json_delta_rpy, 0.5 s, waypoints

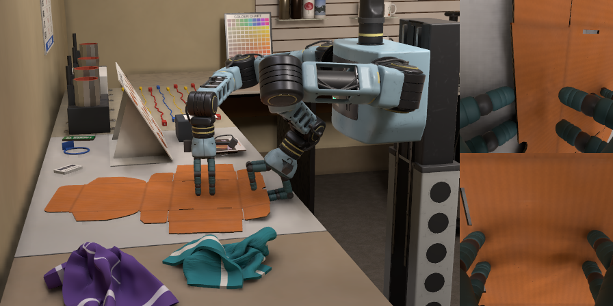R 465 -110 15, 0 0 -100, 12 99 0, 104, tips 18 -60 132, 19 60 131, -19 60 131, -19 -60 131. L 340 3 10, 57 -7 -82, 81 -11 57, 36, tips 19 27 111, 19 -26 111, -19 -26 110, -19 27 111. Base. Camera 693 1637 575, -16 -95 -26, -98 17 -2

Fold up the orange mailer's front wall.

{"right": {"position": {"x": -1.7, "y": -1.3, "z": -11.5}, "rotation": {"roll": 0.3, "pitch": 0.0, "yaw": 0.8}, "grip": 0.81, "thumb": {"thumb_x": 1.0, "thumb_y": 4.0, "thumb_z": 0.0}, "index": {"index_x": 0.0, "index_y": -3.8, "index_z": 0.6}, "middle": {"middle_x": 0.0, "middle_y": -1.0, "middle_z": 0.9}, "ring": {"ring_x": 0.0, "ring_y": 3.6, "ring_z": 1.7}}, "left": {"position": {"x": 17.1, "y": -2.5, "z": 3.8}, "rotation": {"roll": 0.1, "pitch": 0.0, "yaw": 0.0}, "grip": 0.33, "thumb": {"thumb_x": 0.0, "thumb_y": -0.2, "thumb_z": 0.1}, "index": {"index_x": 0.0, "index_y": -0.7, "index_z": 0.6}, "middle": {"middle_x": 0.0, "middle_y": -0.3, "middle_z": 0.4}, "ring": {"ring_x": 0.0, "ring_y": 0.5, "ring_z": 0.7}}, "base": {"forward": -0.1, "left": 0.7, "turn_left": 0.0}}
